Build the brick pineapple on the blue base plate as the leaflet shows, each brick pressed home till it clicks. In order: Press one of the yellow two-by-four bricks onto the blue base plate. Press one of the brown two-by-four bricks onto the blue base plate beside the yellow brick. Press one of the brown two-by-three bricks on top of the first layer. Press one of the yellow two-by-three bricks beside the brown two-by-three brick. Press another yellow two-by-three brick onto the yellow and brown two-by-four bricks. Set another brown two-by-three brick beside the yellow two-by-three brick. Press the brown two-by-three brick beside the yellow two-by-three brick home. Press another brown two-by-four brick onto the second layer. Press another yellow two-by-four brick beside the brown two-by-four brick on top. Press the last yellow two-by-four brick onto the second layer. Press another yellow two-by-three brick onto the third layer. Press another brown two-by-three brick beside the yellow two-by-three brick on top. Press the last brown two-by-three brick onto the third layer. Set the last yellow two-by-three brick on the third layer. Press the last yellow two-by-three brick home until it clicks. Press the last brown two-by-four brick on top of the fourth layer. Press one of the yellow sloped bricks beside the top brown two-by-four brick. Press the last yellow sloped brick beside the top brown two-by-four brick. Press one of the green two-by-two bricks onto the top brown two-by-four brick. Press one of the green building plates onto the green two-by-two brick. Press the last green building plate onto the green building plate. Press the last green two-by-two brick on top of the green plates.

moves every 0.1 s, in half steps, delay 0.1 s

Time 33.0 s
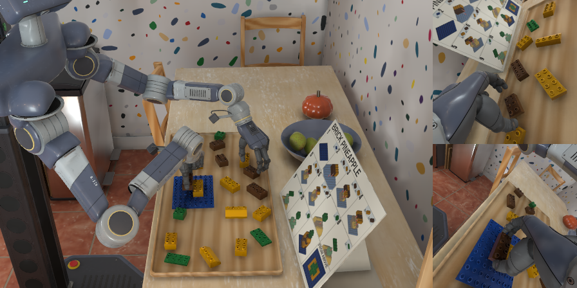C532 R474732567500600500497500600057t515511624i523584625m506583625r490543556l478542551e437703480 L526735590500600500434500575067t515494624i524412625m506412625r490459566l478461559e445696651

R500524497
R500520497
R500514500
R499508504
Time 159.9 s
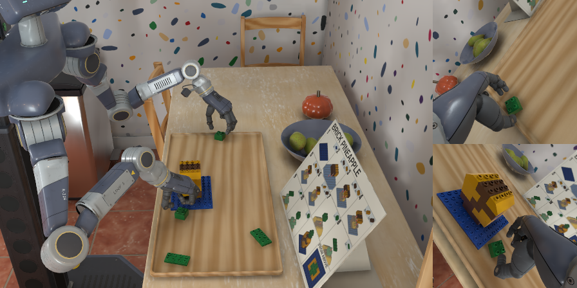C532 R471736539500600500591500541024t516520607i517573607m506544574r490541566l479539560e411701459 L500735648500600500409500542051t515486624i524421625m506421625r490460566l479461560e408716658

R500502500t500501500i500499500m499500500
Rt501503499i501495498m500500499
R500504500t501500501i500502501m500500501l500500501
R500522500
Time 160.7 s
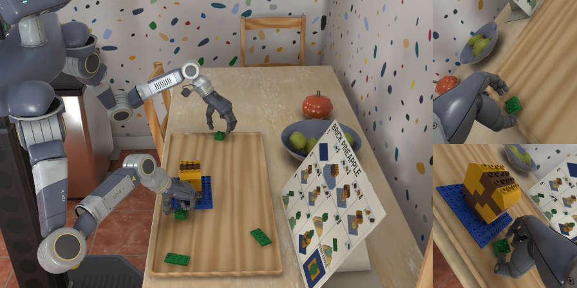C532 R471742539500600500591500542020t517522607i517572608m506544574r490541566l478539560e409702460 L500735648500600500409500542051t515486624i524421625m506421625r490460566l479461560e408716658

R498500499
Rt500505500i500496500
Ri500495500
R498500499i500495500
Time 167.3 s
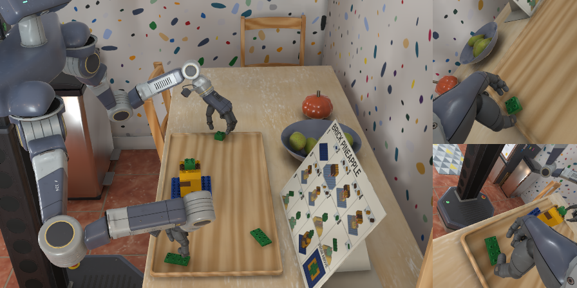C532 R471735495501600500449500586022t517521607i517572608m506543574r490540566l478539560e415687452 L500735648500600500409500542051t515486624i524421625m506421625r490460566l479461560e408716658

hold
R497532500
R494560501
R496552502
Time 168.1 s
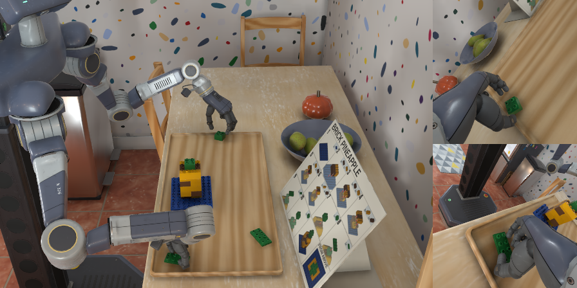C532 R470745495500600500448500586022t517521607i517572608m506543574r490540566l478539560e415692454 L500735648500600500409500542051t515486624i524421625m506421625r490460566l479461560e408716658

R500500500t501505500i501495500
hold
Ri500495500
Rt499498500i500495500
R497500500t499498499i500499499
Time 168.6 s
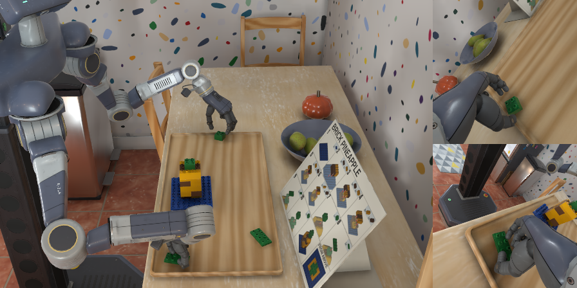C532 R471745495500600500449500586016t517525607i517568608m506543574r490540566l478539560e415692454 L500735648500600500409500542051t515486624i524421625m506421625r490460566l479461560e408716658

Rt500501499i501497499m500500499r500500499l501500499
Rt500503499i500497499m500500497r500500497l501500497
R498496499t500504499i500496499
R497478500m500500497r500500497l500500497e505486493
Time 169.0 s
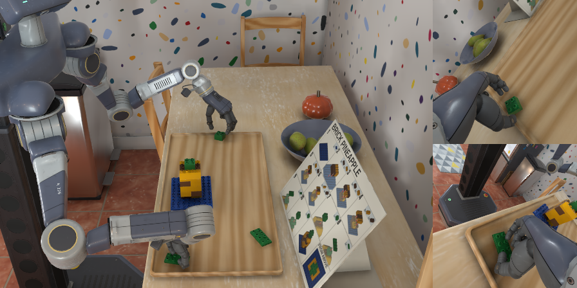C532 R471745495500600500449500586016t517524606i517566608m506543573r490540564l479539558e415692454 L500735648500600500409500542051t515486624i524421625m506421625r490460566l479461560e408716658

R498456506500504500500i501495498m500500497r500500497l500500498e505480489
R501446530500518500500t500504498m500500497l500500498
R505446559500536500500i501494497m500500497r500500497l500501498
R507444583500550500500
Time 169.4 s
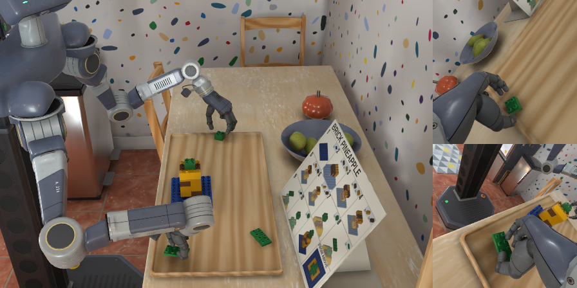C532 R471738497500600500454500589015t517525607i517567608m506544569r491540561l479539555e415689452 L500735648500600500409500542051t515486624i524421625m506421625r490460566l479461560e408716659

R507438598500556500500m500500497r499501498l500501498e502504504
R507438608500556500500e513502506
R508444611501556498500m500500497r500501498l500501498e526500511
R508450613503556500500e540496516
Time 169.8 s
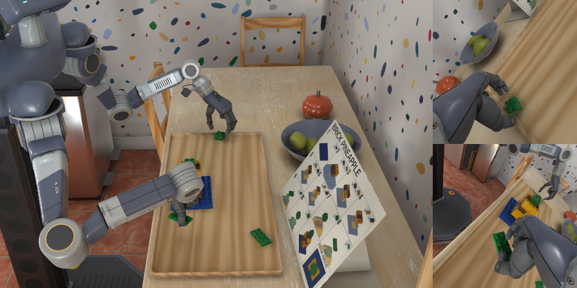C532 R473723521500600499497501600015t517525607i517567608m506544565r490541558l478541553e417690454 L500735648500600500409500542051t515486624i524421625m506421625r490460566l479461560e408716658

R510454615503556500500e555488522
R510460617500558500500m500501499r499501499
R508466618500560500500
R509476609501558498500
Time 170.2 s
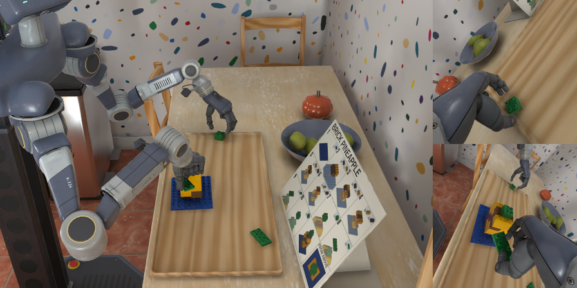C532 R476714546499600499539501592016t517525607i517567608m506544563r490542556l478541551e432687461 L500735648500600500409500542051t515486624i524421625m506421625r490460566l479461560e408716658

R508486596502552497500
R507496571501534498500
R502502546501518498500
R501502523
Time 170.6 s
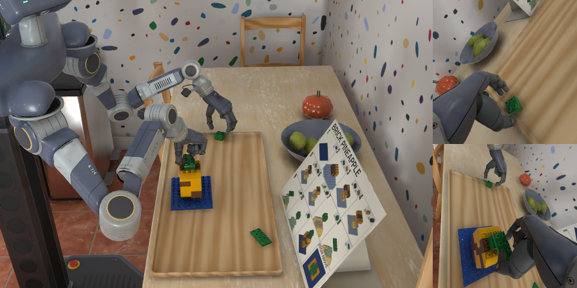C532 R477712563499600500564501577016t517525607i517567608m506545563r490542556l478541551e444685471 L501735648500600500409500542051t515486624i524421625m506421625r490460566l479461560e408716658

hold
hold
hold
hold
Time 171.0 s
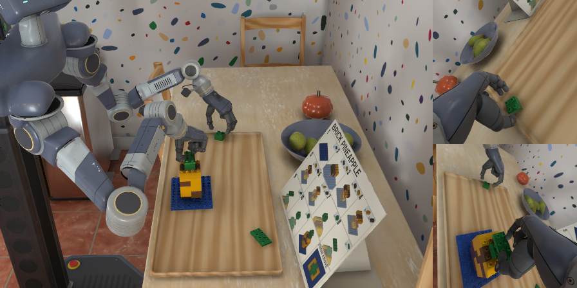C532 R478712566500600500567500575016t517525607i517567608m506545563r490542556l478541551e446686473 L500735648500600500409500542051t515486624i524421625m506421625r490460566l479461560e408716658

hold
hold
R500500497
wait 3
R497506498503502502500
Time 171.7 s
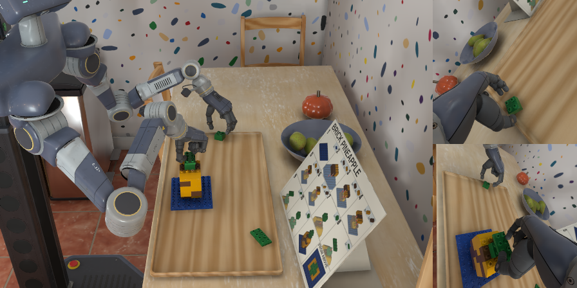C532 R478712566500600500567500575016t517525607i517567608m506545563r490542556l478541551e446686473 L500735648500600500409500542051t515486624i524421625m506421625r490460566l479461560e408716658

R498512496507504505500
R496510499
R493504503
R497504500500500503500
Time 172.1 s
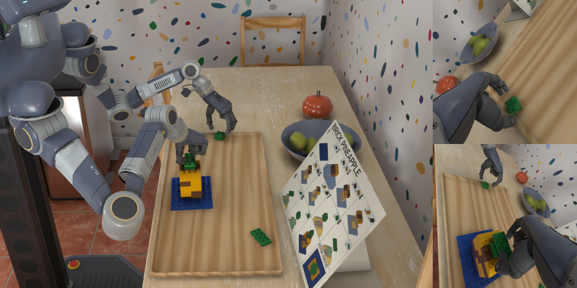C532 R477714566498600503568499573016t517525607i517567608m506545563r490542556l478541551e444688473 L500735648500600500409500542051t515486624i524421625m506421625r490460566l479461560e408716658

R503506500e501496498
R501516498500500500500
R498526499
R497524500
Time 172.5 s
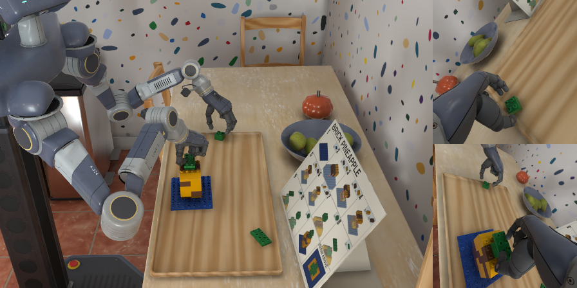C532 R478715566498600504568499573016t517525606i517567607m506545563r490542556l478541551e443688472 L500735648500600500409500542051t515486624i524421625m506421625r490460566l479461560e408716658

R498518499
R498510499
R498502499
R498500499
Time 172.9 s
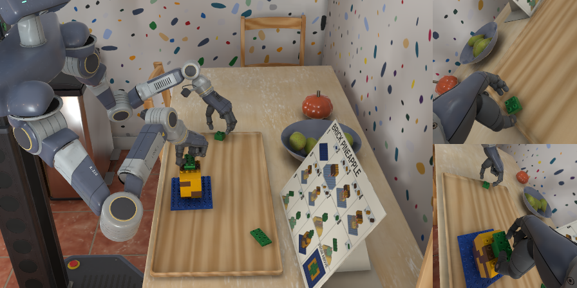C532 R478715566497600504568499573016t517525606i517568606m506545563r490542556l478541551e443689472 L500735648500600500409500542051t515486624i524421625m506421625r490460566l479461560e408716658

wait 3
R498500499i501495499r500501500
Rt500501500i500498500
Rt500499500i500501500r500499500
R498498499t500497500i500502500r500499500
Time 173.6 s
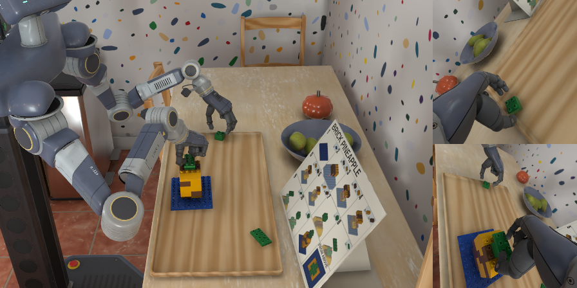C532 R478715566497600504568499573016t517525607i517567607m506545563r490542556l478541551e443688472 L500735648500600500409500542051t515486624i524421625m506421625r490460566l479461560e408716659

R498488499t500496500i500504500
R500476497500502500500m500500501r500500501l500500501
R507480490498516499500i499503500m500499505r500499504
R519490479497534500500t499500500m500500506l501498505
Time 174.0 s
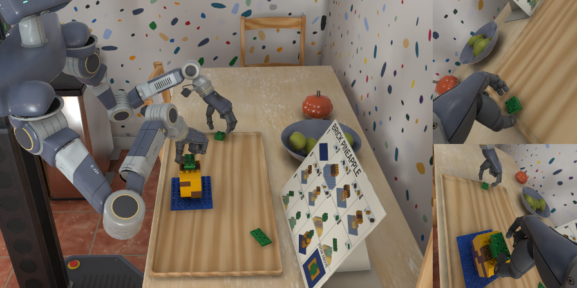C532 R478712566497600503570499572022t517521607i517571607m506544564r490541557l478541552e444687472 L501735648500600500409500542051t515486624i524421625m506421625r490460566l479461560e408716658

R539504459497546500500m500500506r500499506l500499503e497496493
R558514438497552500500m500500506r500500505l501498504e489500485
R569520426497550500500r500500504l501499503e483506483
R571524423498546499500m500500503e480510486
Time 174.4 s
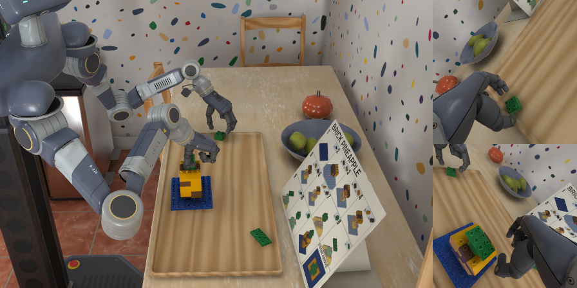C532 R488713555498600502590501543022t516521607i517572607m506544572r490540564l478539557e444686471 L500735648500600500409500542051t515486624i524421625m506421625r490460566l479461560e408716658

R571530423498544499500r500500502l500500502e482510487
R572534426498540499500e487508494
R572534426497538498500e492508497
R570536425497538498500e496508502
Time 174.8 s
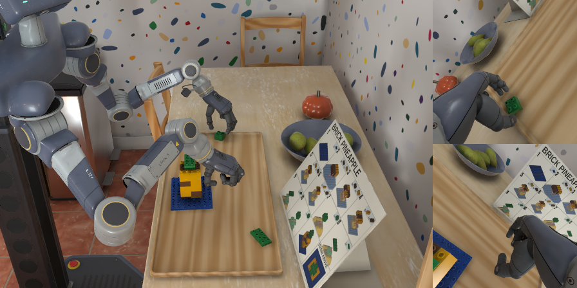C532 R506721537499600502600501509022t516521607i517572607m506544574r490540566l478539559e439689468 L500735648500600500409500542051t515486624i524421625m506421625r490460566l479461560e408716658

R570540425498538499500e501506506
R569540429498538499500
R563538434498536499500
R555536443497532498500
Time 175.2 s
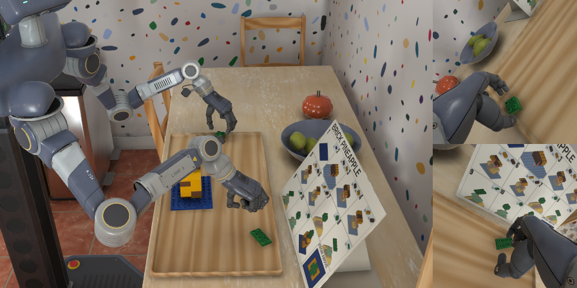C532 R522730521499600501598501481022t516521607i517572607m506544574r490540566l478539559e440690470 L501735648500600500409500542051t515486624i524421625m506421625r490460566l479461560e408716658

R540528457497520498500
R526520474
R512510486
R502502497501500498500
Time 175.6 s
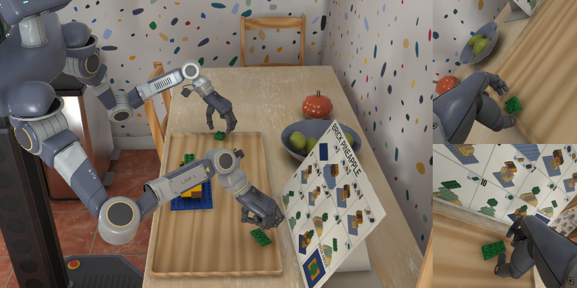C532 R528735514499600500596501472022t516521607i517572607m506544574r490540566l478539559e441691472 L501735648500600500409500542051t515486624i524421625m506421625r490460566l479461560e408716659

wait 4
R497498500
hold
R497498500
hold
hold
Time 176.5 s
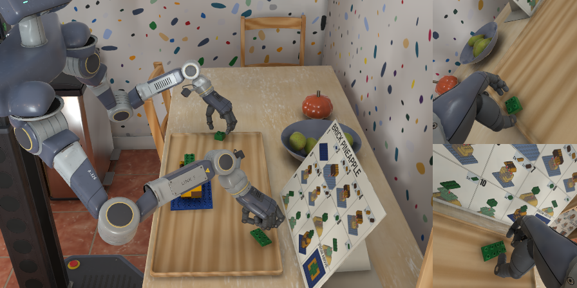C532 R528735514500600500596500472022t516521607i517572607m506544574r490540566l478539559e441691472 L500735648500600500409500542051t515486624i524421625m506421625r490460566l479461560e408716658

R497532500e498506503
R497560500
R498550499
R498524499
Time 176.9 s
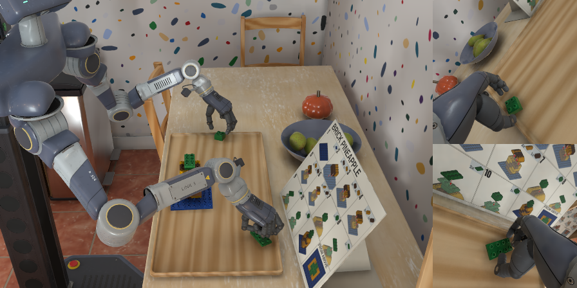C532 R528744514499600500596501472022t516521607i517572607m506544574r490540566l478539559e439694473 L501735648500600500409500542051t515486624i524421625m506421625r490460566l479461560e408716658

R498508499
hold
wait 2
R497500500t501505500i501495501
hold
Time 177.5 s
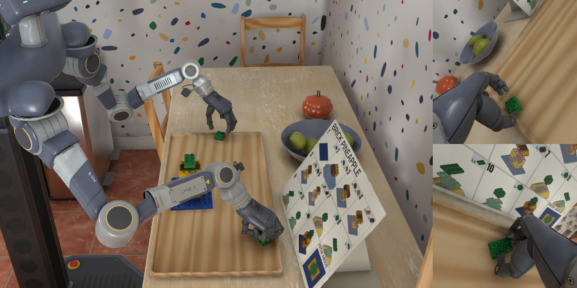C532 R528745514500600500596500472022t516521607i517572607m506544574r490540566l478539559e439695473 L500735648500600500409500542051t515486624i524421625m506421625r490460566l479461560e408716658

Ri501495500
Rt500498500i500495500
R500502500i500499499
Rt500501499i500497499m500500499r500500499l500500499
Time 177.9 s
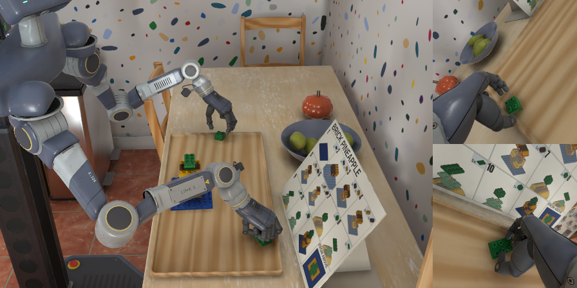C532 R528745514500600500596500472016t517524607i517567608m506544574r490540566l478539559e439695473 L500735648500600500409500542051t515486624i524421625m506421625r490460566l479461560e408716658

Rt500504499m500500497r500500497l501501498
R497496500t501505499i501497499l501501497
R498478499i501496499m500500497r500500497
R496456502500498500500m500500497r500500497l500500498
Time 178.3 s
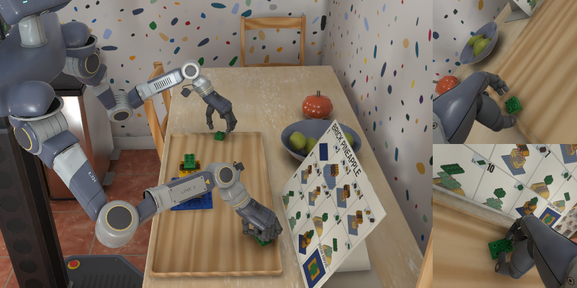C532 R528745514500600500596500472016t517525607i517567608m506544571r490540564l479540557e439695473 L500735648500600500409500542051t515486624i524421625m506421625r490460566l479461560e408716658

R480444518500490500500t500505498i500494498m500500497r500500497l500500498
R463440535500480500500i501493498m500500497r500500497l500500498e500482483
R450438550500472500500e498480482
R439436562500466500500t500505498m500500497r500501497l500501498e499480484
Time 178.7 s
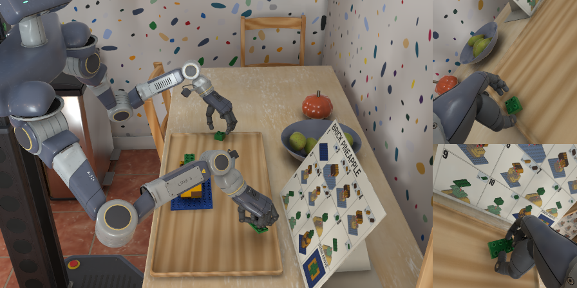C532 R524734518500600500598500479015t517525607i517567608m506544568r490540560l479540554e439692471 L500735648500600500409500542051t515486624i524421625m506421625r490460566l479461560e408716658

R430438568500464500500
R428444571500464500500i501493497m500500497r500501498l500501498
R427450573500462500500
R425454575499462502500m500501498r500501499l500501499e518482505
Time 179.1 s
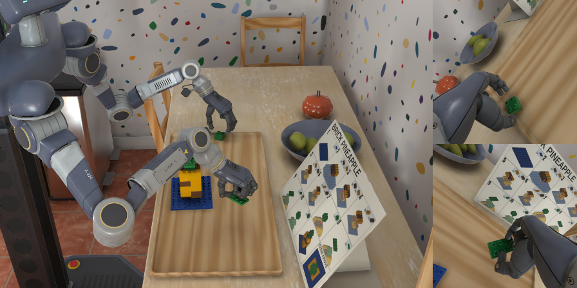C532 R510721533501600500600499505015t517525607i518567608m506544564r490541558l478541552e439689468 L500735648500600500409500542051t515486624i524421625m506421625r490460566l479461560e408716658

R424460576500460503500e521480508
R423466578502456501500e521484512
R422472580500454500500r499501499
R423478578500450500500
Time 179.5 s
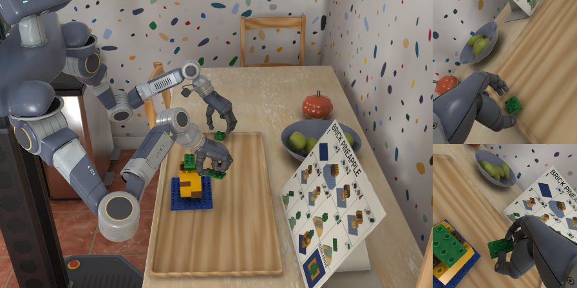C532 R494713549500600500594500535016t517525607i518567608m506545563r490542557l478542551e443685469 L500735648500600500409500542051t515486624i524421625m506421625r490460566l479461560e408716658

R434486566502450501500
R448494549502454501500
R467502530502464501500
R481506516502476501500
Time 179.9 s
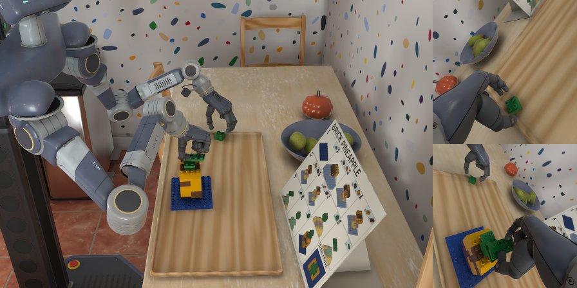C532 R479710565500600500572500569016t517525607i518567608m506545563r489542556l478542551e447684474 L500735648500600500409500542051t515486624i524421625m506421625r490460566l479461560e408716658

R491504506e500496497
R496500502500498500500
R498498499
hold
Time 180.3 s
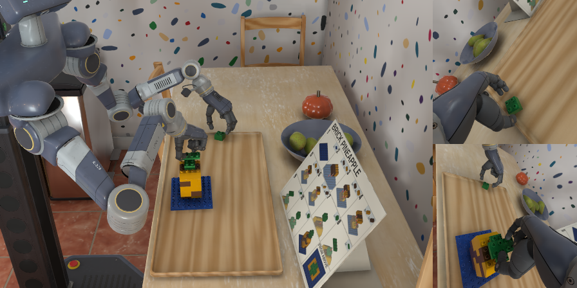C532 R478710567500600500567500574016t517525607i518567608m506545563r489542556l478542551e447684473 L501735648500600500409500542051t515486624i524421625m506421625r490460566l479461560e408716658

hold
hold
hold
R498500499
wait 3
R500506497507496505500
R499512494511492508500
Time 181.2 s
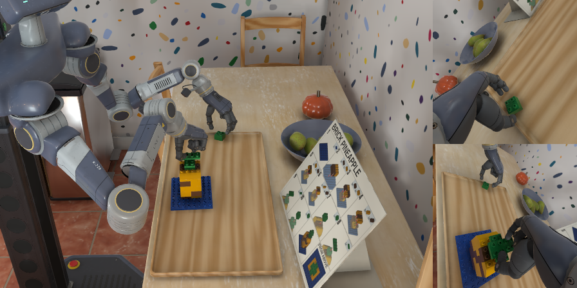C532 R478711566500600500567500575016t517525607i518567608m506545563r489542556l478542551e446685473 L500735648500600500409500542051t515486624i524421625m506421625r490460566l479461560e408716658

R498508496510494507500
R493504500
R499504502
R503506500
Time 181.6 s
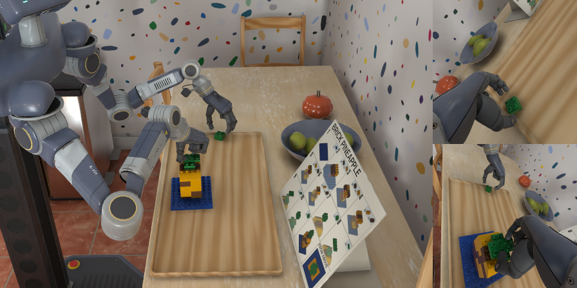C532 R478712566496600506564498577016t517525607i517567608m506545563r489542556l478542551e443687472 L501735648500600500409500542051t515486624i524421625m506421625r490460566l479461560e408716658

R501516498
R498526499
R497524500
R498518499
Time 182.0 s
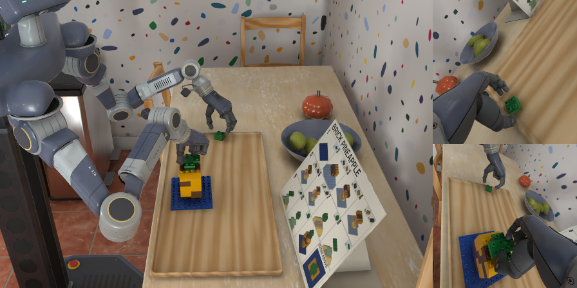C532 R478713566496600506564498577016t518525606i518567607m506545563r489542556l478542551e442688471 L500735648500600500409500542051t515486624i524421625m506421625r490460566l479461560e408716658

R498508499
R497500500
R497500500
hold
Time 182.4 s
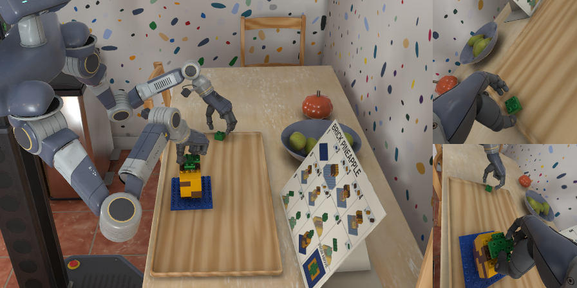C532 R478713566496600506564498577016t518525607i518567607m506545563r489542556l478542551e443688472 L501735648500600500409500542051t515486624i524421625m506421625r490460566l479461560e408716658

hold
hold
L497500500t500495500i500504500m500504500
L497506500t500494500i500505500
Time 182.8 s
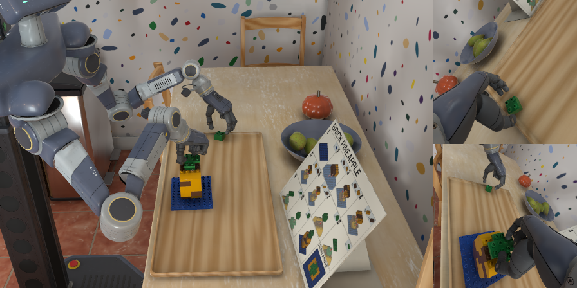C532 R478713566496600506564498577016t518525607i518567608m506545563r489542556l478542551e443688472 L500735648500600500409500542050t515486624i524421625m506421625r490460566l479461560e408716658

L497520500i500505500m500505500
L498532499t501496500i500502500m500502500
L498524499t501484497i499507499m500507498r500500498l500500498
L498508499t500496500i500502500m500502500r500500499l500500499
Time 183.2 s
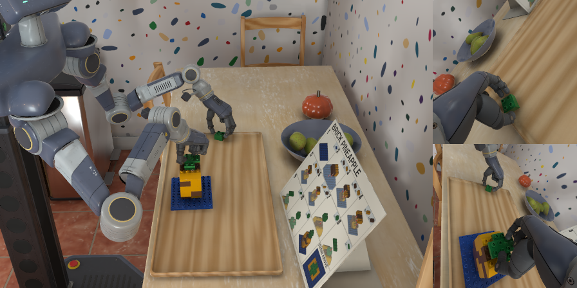C532 R478713566496600506564498577016t518525607i518567608m506545563r489542556l478542551e443688472 L500740648500600500409500542038t515479624i524426625m506426625r490460566l478461560e407717657

Lt501487498i499508499m500507499r500500498l501500498
Lt500507501i500498500m500498501r500500501l501500501
Rt500504498i501495498 Lt500499500i500501500m500501500
R498500499t500501499i500498499 Lt501482495i499509498m500508497r500500499l500500499
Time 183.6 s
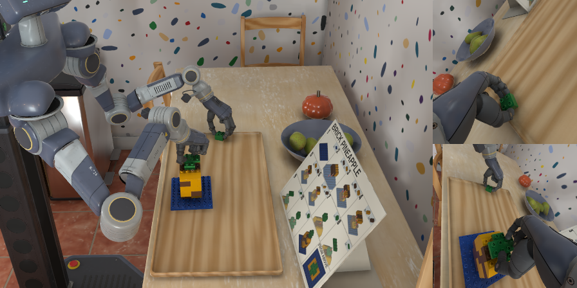C532 R478713566496600506564498577016t518525607i518567608m506545563r489542556l478542551e443688472 L500740648500600500409500542031t515475624i523429625m506429625r490460565l479461559e407718656

Rt500499500i500501500 L498500499t503466487i498517495m500516494r500500497l500500497
Rt500497500i500502500 Lt504464484i498519494m500518493
R498498499t500496500i500504500 L498500499i498520494m499518493r500500497l501499497
R498486499t499495500i499505500 Lm499518493r500500497
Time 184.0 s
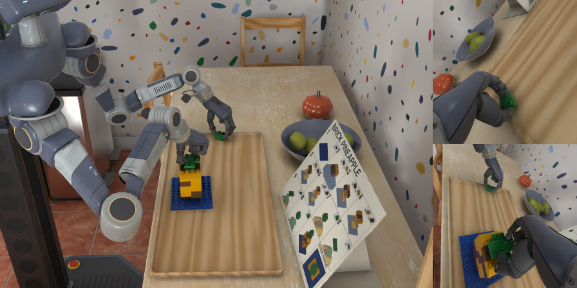C532 R478713566495600506564499577020t518522607i518569608m506545563r489542556l478542551e443688472 L500740648500600500409500542025t515471623i523431625m507430624r490460562l479461556e407718656

R498472496t498490504i498512504m500499505r500500503l501498503 L498496499l501499498
R498458479498498499500t498487511i498517515m500499506r500499504l500499503 L498476499r500500497l500500498
R497452456497498498500t499482516i499522516m500500506r500498507l501498505 L498454496500502500500
R499458426497500498500t500485512m500500506l500499503e470476452 L491446471500514500500r500499497l500500498
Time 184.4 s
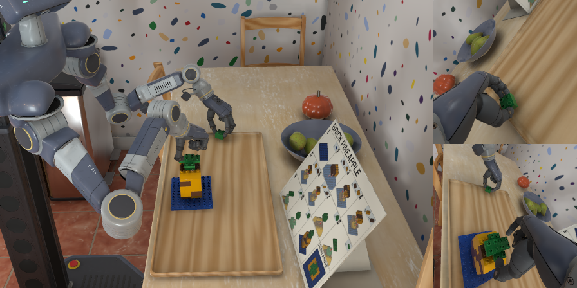C532 R478705561496600504564499577045t516507619i515590622m506544568r490541561l478540555e443684469 L500736648500600500409500542025t515471623i523431625m506430624r490460559l479460553e408717658

R499470401497500498500t502489506m500500505r500501503e444486436 L483448441500528500500
R498486391497500498500t501496502i500501501m500499504r500500502l500500502 L475446417500536500500
R498500391497500498500t500499501r500500502 L471440402500540500500r499499499l500499499e531480515
R499510401497500498500t498500500m500500501 L470442396500542500500e540476513
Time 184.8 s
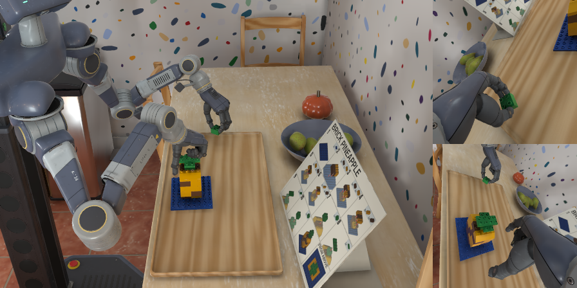C532 R478701542498600502564499577058t517497625i515597625m506543574r490541564l478539557e433683459 L496725634500600500420500560025t515471623i523431625m506430624r490459557l479460552e411715659

R499518414497500498500l501500501 L469446395499540502500e547476506
R499520436497500498500l501500501 L470450393499540502500r500498499l500499499e553476498
R499516460 L468452392500540500500e556472493
R498510482497500500500r500499501l500500501 L469454390498540499500e561472487
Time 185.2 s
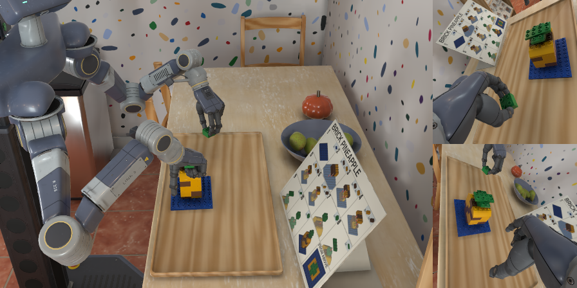C532 R478705524500600501564499577058t515497625i515597625m506544574r490541566l479539559e415688452 L489712608500600501446500584025t515471623i523431625m506430624r490457556l478458551e424708660

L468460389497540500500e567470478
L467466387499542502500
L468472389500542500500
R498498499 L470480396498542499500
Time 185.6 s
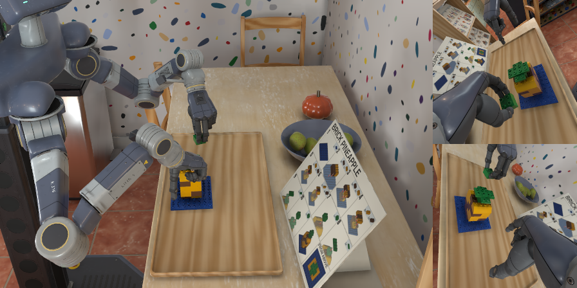C532 R478706524500600500564500577058t515497625i515597625m506544574r490540566l478539560e415688452 L482705583500600501474499597025t515471623i523431625m506430624r490457556l478458550e439701654

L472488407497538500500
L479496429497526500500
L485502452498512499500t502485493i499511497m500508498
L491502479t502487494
